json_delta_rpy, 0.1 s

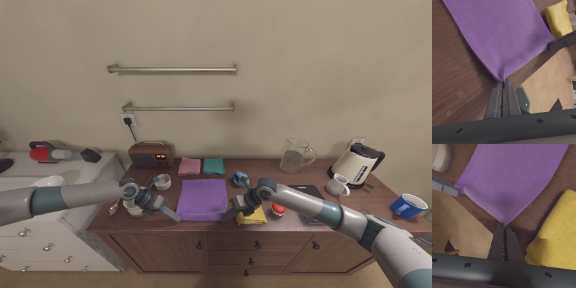R 490 -38 136, -1 58 -81, 32 -77 -55, 3. L 490 183 136, -1 -58 -82, -32 -77 55, 5. Base. Head 0 35. Camera 144 1 800, 82 0 -58, 0 -100 0

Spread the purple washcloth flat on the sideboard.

{"right": {"position": {"x": -2.1, "y": 0.2, "z": -0.2}, "grip": 0.03}, "left": {"position": {"x": -2.3, "y": 0.3, "z": -0.3}}}
